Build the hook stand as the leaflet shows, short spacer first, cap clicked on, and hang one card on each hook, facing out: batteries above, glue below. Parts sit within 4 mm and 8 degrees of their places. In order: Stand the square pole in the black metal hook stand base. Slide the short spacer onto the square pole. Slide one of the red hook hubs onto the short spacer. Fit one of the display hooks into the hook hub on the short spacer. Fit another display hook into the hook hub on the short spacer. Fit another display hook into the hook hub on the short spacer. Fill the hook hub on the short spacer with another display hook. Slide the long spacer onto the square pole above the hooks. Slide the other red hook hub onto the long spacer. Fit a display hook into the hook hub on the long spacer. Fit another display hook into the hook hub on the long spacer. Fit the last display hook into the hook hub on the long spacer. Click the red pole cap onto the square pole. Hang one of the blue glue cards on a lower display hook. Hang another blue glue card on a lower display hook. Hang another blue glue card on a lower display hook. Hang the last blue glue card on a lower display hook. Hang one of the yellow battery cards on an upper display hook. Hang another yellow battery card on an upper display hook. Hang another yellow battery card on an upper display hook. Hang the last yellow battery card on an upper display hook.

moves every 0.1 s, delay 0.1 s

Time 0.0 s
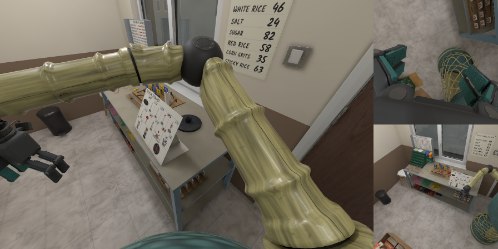C539 R392594304500600500600500497112e507527340

hold
R500498500
R500492500e500492500
R500485500e500484500
R500478499e500479500
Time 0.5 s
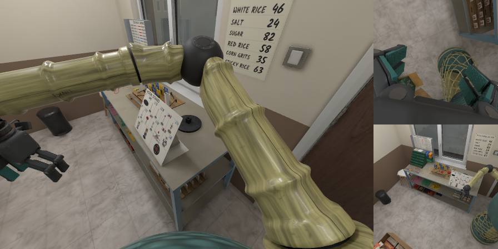C539 R392593304500600500600500497112e507528340

R500474499e500478499
R500476500e500478499
R500479500e500479500
R500480500e500480500
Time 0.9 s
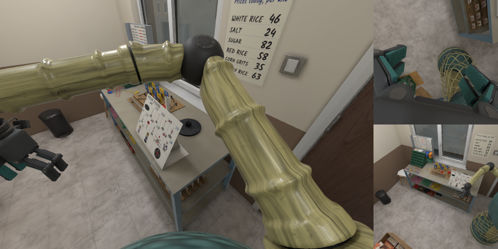C539 R392592304500600500600500497112e507527339

R500481500e500481500
R500482500e500481500
R500481500e500481500
R500480500e500481500
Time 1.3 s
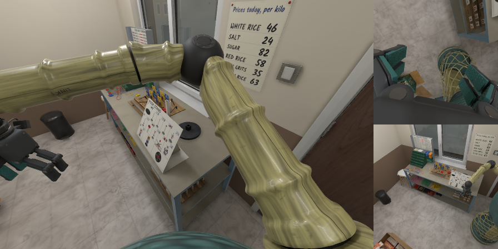C539 R392592304500600500600500497112e507527339

R500481500e500481500
R500484500e500482501
R500490500e499486501
hold
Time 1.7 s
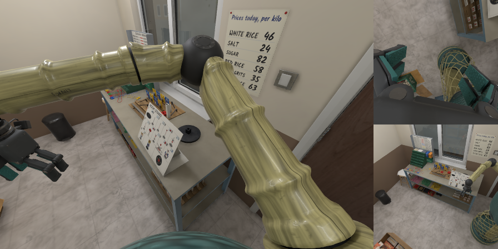C539 R392593304500600500600500497112e507527340

hold
hold
hold
hold
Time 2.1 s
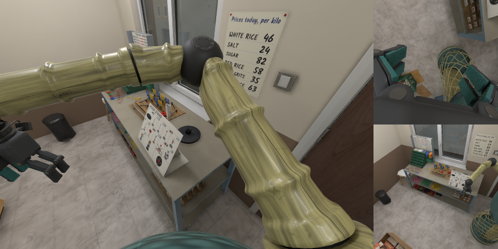C539 R392594304500600500600500497112e507527340

B500500501
B500500506
B500500514
B500500522
R499500499 B500500530
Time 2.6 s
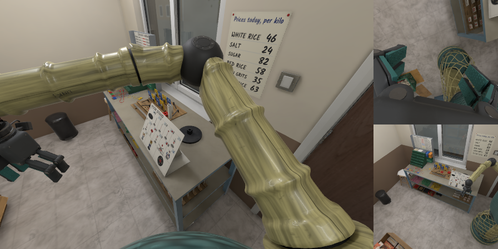C539 R392594304500600500600500497112e507527340

B500500537
B500500544
R500500499 B500500551
B500500558
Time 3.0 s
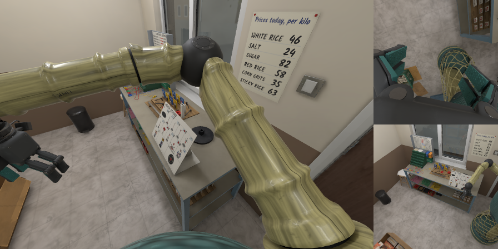C539 R392594304500600500600500497112e507527340

R499500499 B500500563
B500500568
B500500573
B500500576
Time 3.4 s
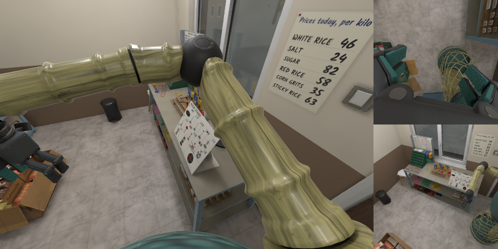C539 R392594303500600500600500497112e507527340

B500500578
R500499499 B500500580
B500500582
B500500582
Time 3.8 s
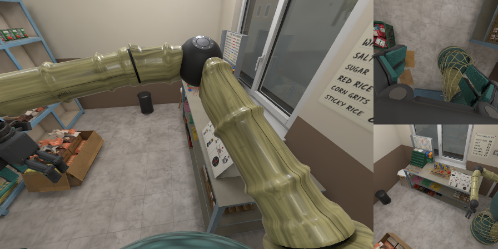C539 R392594303500600500600500497112e507527339

B500500582
B500500581
R500500500 B500500578
B500500576
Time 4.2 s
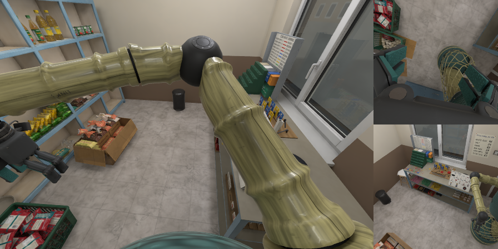C539 R392594303500600500600500497112e507527339

B500500572
B500500567
B500500563
B500500557
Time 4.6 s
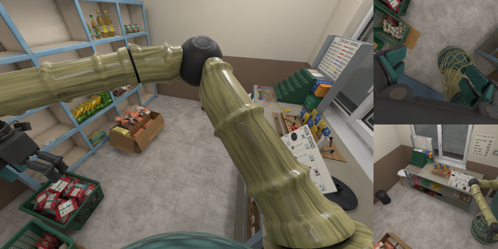C539 R392594303500600500600500497112e507527339

B500500551
B500500544
R501500501 B500500536
B500500529
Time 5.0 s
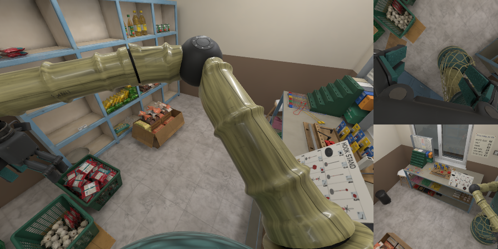C539 R392594303500600500600500497112e507527339

B500500521
R501499500 B500500513
hold
B503500500
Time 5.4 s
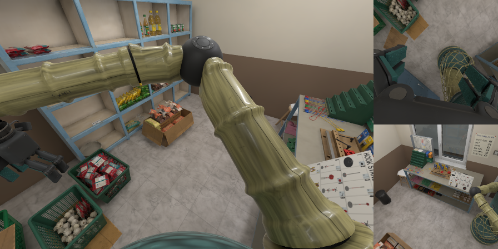C539 R392594304500600500600500497112e507527340

R501500500 B508500499
B513500498
B518500497
B524500496
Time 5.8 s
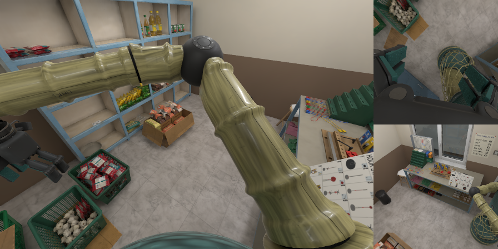C539 R392594304500600501600500497112e507527340

B529500495
B534500494
B539500494
B544500493
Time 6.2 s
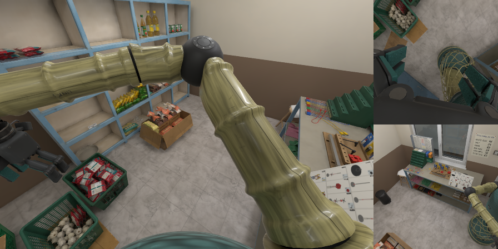C539 R392594304500600500600500497112e507527340

B548500492
B551500492
B555499492
B559499491
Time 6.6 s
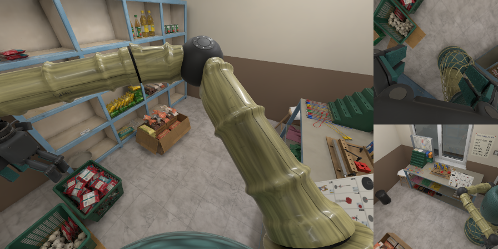C539 R392594304500600500600500497112e507527340

B563499492
B565499491
B566499491
B569500491
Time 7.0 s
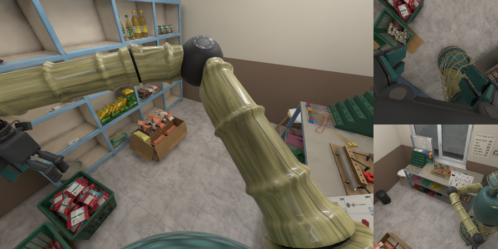C539 R392594304500600500600500497112e507527339

B571500491
B572499489
B572499488
B572499490
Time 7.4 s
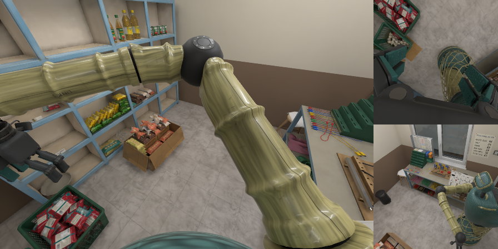C539 R393594304500600500600500497112e508527339

B571499490
B571499490
B570499491
B568500491
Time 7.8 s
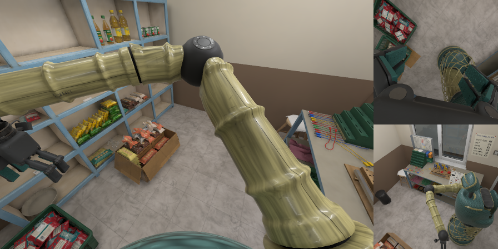C539 R393594304500600500600500497112e507527340

B567500491
B564499489
B562499490
B558500493
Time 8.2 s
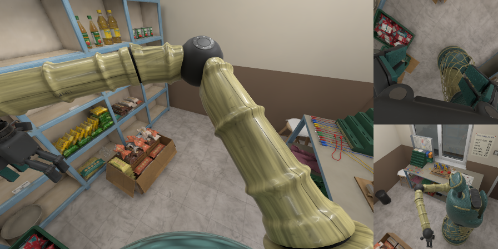C539 R393594304500600500600500497112e508527340

B555500493
B551500491
B547500492
B543500493
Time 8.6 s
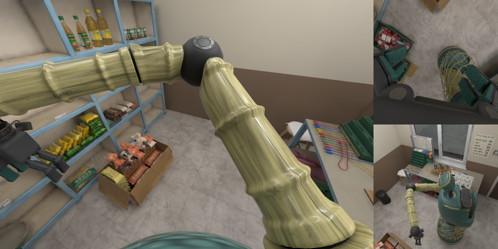C539 R393594304500600500600500497112e508527342

B538500494
B534500495
B528500496
B523500496
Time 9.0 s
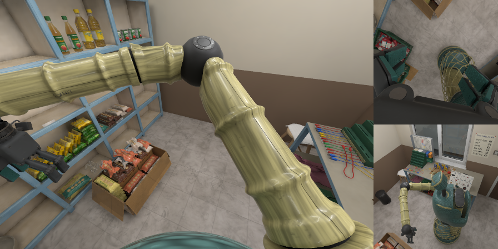C539 R392594304500600500600500497112e507527340

B518500497
B512500498
B506500499
B503500499
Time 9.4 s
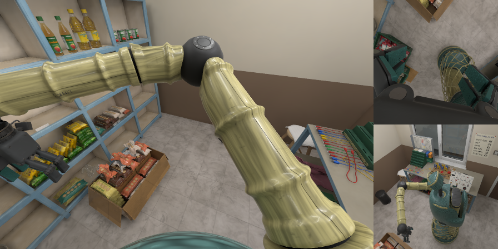C540 R392594304500600500600500497112e507527339

B502500496
B504500490
B506500484
B509500478
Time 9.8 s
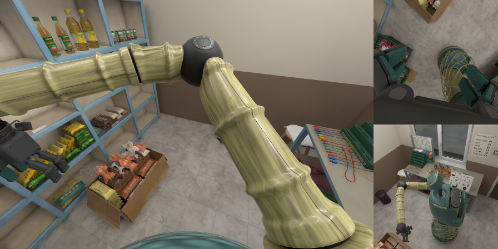C539 R393594304500600500600500497112e507527340

B511499472
R501500501 B513499468
B516499463
B519499457
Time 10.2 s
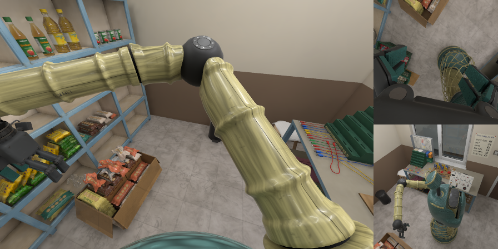C539 R393594304500600500600500497112e510527341

B521499453
B523499448
B524499444
R501499501 B526498439
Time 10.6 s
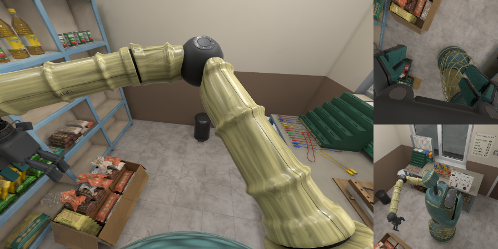C539 R393594304500600500600500497112e508527340

B528498435
B530498433
B531498430
B532497426
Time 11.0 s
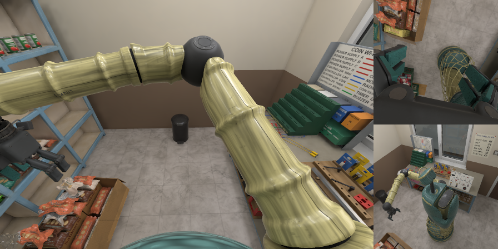C539 R393594304500600500600500497112e511527341

B533497423
B534497423
B534497421
B535497419
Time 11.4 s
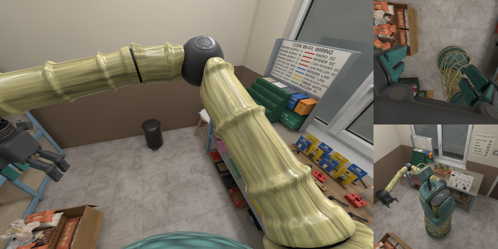C539 R393594304500600500600500497112e512527341

B536497418
B536497417
B536497416
B536496416
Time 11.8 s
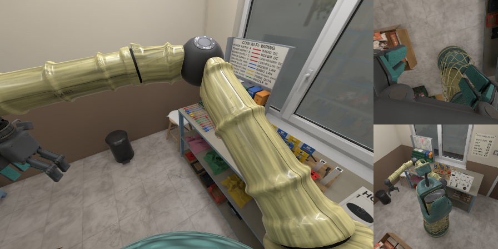C539 R393594304500600500600500497112e508527340

B536496417
B536497419
B535497421
B534497420
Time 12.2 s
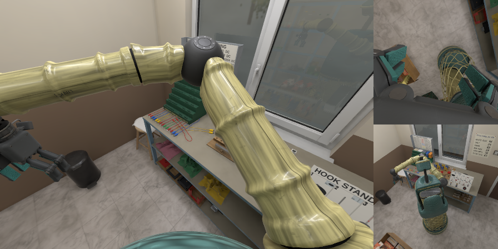C539 R393594304500600500600500497112e508527340

B533497422
B533497425
B531497429
B530497431
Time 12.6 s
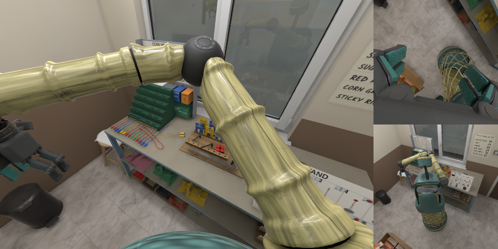C539 R393594304500600500600500497112e508527340

B528497436
B527497440
R500500499 B525498445
B523498450
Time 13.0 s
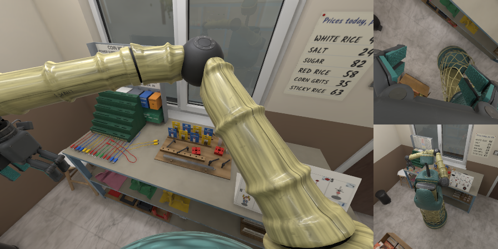C539 R393594304500600500600500497112e508527340

B521498453
B520498457
B517498464
B515499468
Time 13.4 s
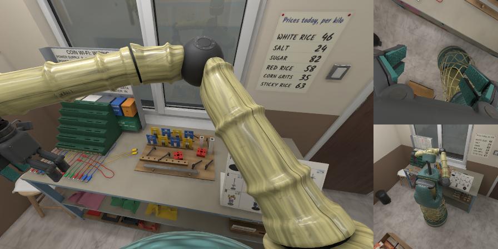C539 R393594304500600500600500497112e509527340

R499500498 B513499472
B511499477
B508499482
R499500499 B506499486
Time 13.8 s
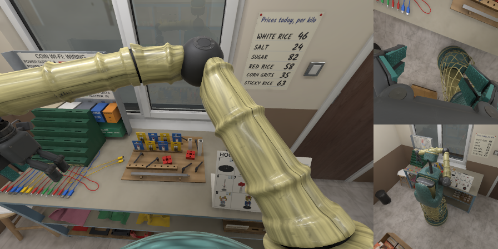C539 R393594304500600500600500497112e507527340

B503499491
hold
hold
B500500500
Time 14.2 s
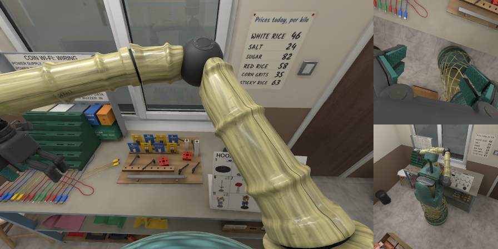C539 R392594304500600500600500497112e507527340

R500501501
R500505503500502501500
R500510505499504502500e505500502
R500514507499506503500e507498502
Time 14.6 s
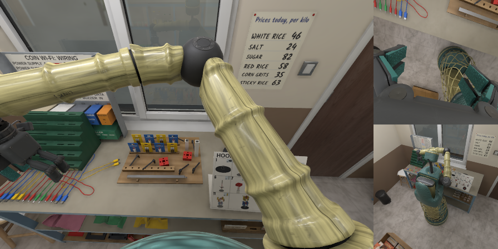C539 R392595304499600500600501496112e508527340

R501518510499507504500e510498503
R501522513498509505500e512499504
R502526516497511506500e515499505
R504529518497512507500e516499506
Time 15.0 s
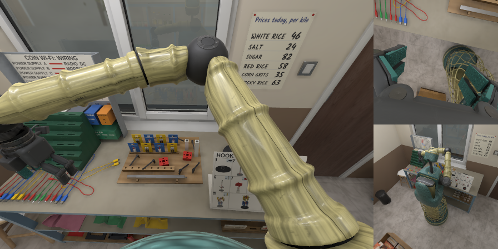C539 R393603309494600499599506485112e511526341

R506531520497513508500e519498506
R508533522496515508500e520499506
R510535524494516509500e522499506
R513536525494517509500e523499506
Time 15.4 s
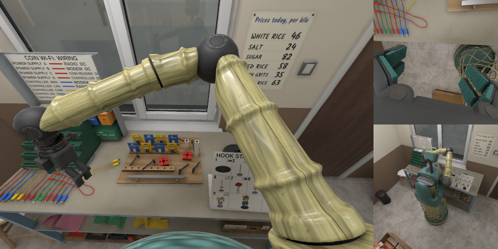C539 R395617317482598496592515465112e519526344

R517536526493518509500e525499506
R520535526493518510500e526499506
R523534527492519511500e528499506
R526533526491519510500e527499505
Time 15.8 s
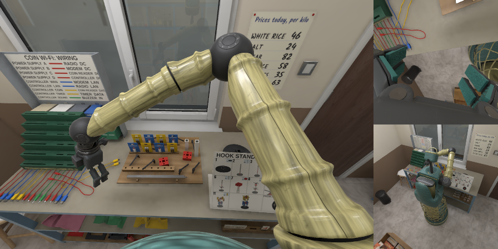C539 R402632329467594493577523440112e529526346

R529530525491518510500e527499504
R530527523491518510500e527499503
R532525521490518510500e527500503
R533522520490518510500e525499502
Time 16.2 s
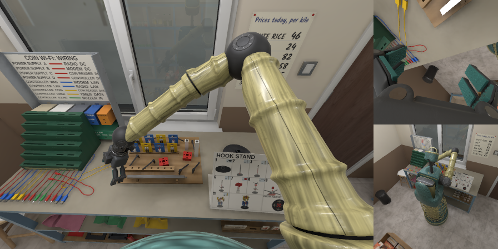C539 R416647341448585493549523416112e543526348

R533519518490517509500e523498501
R533517515490515509500e522500501
R531514513491514509500
R530511512491513508500
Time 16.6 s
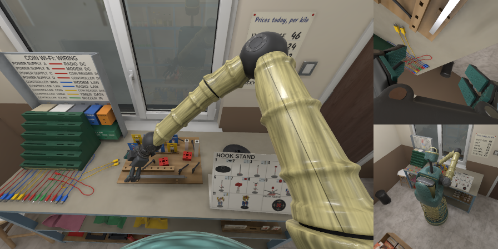C539 R431656348435576495524514404112e553525349

R527508510492512507500e520502501
R525507508493510506500e512497498
R520505506494508505500e509498498
R516504504495507504500e510500500
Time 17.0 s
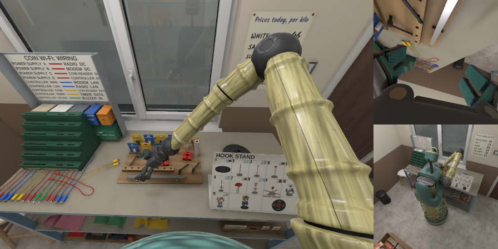C539 R441659352427568498508505400112e559526348

R513502504497505504500e507500500
R509502503498503502500e504500500
R503501501499502501500e502500500
hold
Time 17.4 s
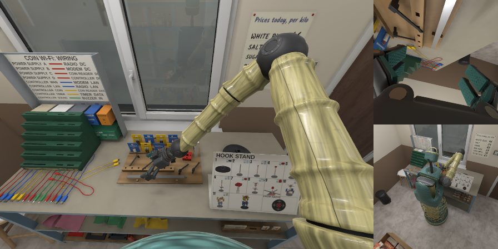C539 R447660354423564500499500400112e563526349

hold
hold
R498506500500500500460
R494514500500500499460
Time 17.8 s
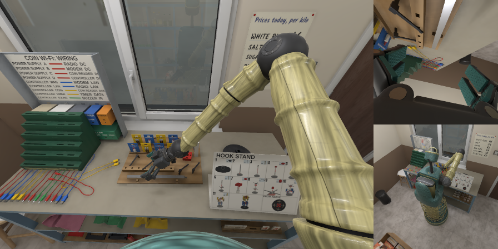C539 R447660354423564501499500400112e562527349

R490522500500500499460
R488526500500500500460
R489525500500500500463
R491520500
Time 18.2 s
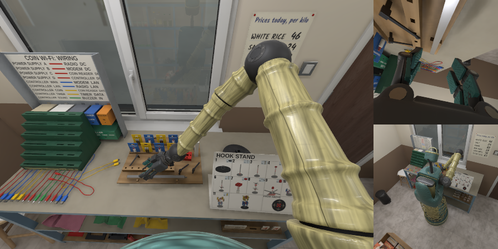C539 R443670354424564500499499400041e552533352

R494514500
R495509500
R498504500
hold
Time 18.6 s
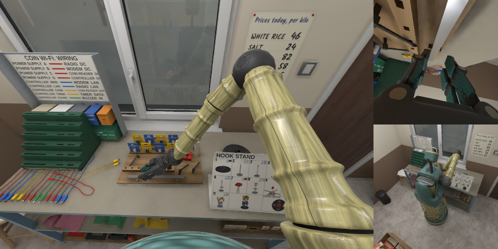C539 R441676354424565500499500400034e548536353

hold
hold
R498506503501500500500
R497512506
